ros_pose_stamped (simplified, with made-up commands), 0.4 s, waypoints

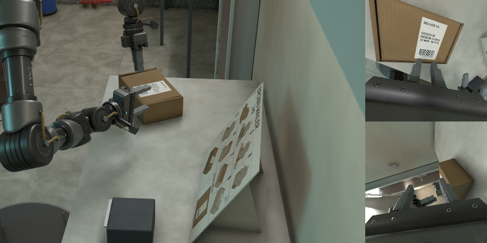R 414 -241 156, 89 44 -10, -11 0 -99, 60. L 471 -36 150, 1 -32 -95, 2 -95 32, 22. Base. Camera -102 -1604 1010, 36 76 -54, 91 -41 3
right_pose: {position: {x: 0.4139, y: -0.2413, z: 0.1557}, orientation: {x: -0.619, y: 0.406, z: -0.339, w: 0.581}}
right_gripper: {position: 0.0600}
left_pose: {position: {x: 0.4712, y: -0.0358, z: 0.1503}, orientation: {x: 0.987, y: 0.010, z: 0.002, w: 0.160}}
left_gripper: {position: 0.0217}
base: {forward: 0.0000, left: 0.0000, turn_left: 0.000}

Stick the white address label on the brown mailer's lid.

right_pose: {position: {x: 0.4144, y: -0.2410, z: 0.1554}, orientation: {x: -0.619, y: 0.406, z: -0.339, w: 0.581}}
left_pose: {position: {x: 0.4809, y: 0.0534, z: 0.1810}, orientation: {x: 0.993, y: 0.011, z: 0.001, w: 0.117}}
left_gripper: {position: 0.0597}
